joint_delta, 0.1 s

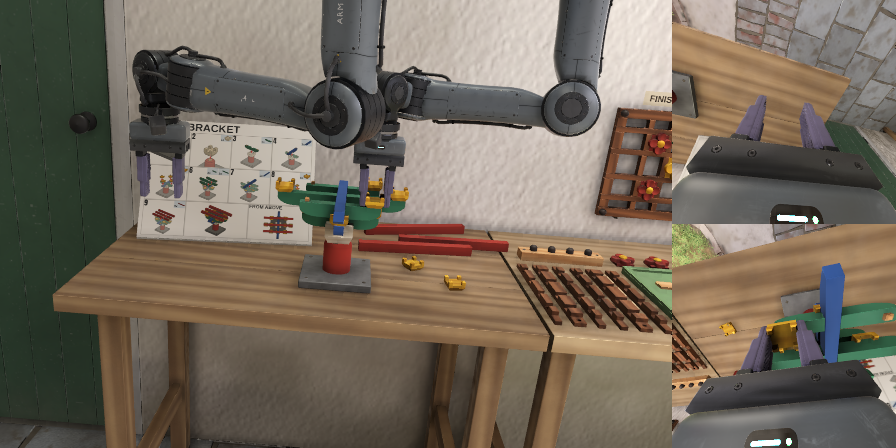R joints -12 0 -42 105 -57 -100 133, 193 37 200, 0 0 -100, 58 81 0, 36. L joints -6 -5 30 107 -8 -98 -52, 348 406 212, 0 0 -100, 50 87 0, 49. Torso joints 774. Base. Camera -670 707 508, 79 -53 -32, -54 -84 7

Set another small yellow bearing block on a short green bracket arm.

R500500500500500500500517 B500500500
